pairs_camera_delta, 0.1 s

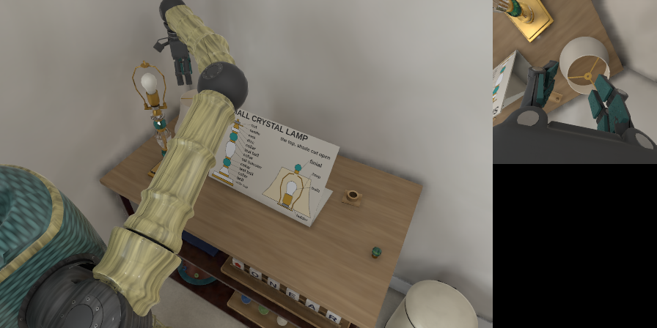R -226 -325 1260, 3 71 70, -11 -70 71, 64. Base. Camera 943, -3 -70 -71

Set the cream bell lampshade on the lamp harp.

position x=+10 y=+16 z=+53 rotation rx=+0.2 ry=-7.6 rz=-7.3 | base forward=+0 left=+0 turn_left=+0.0
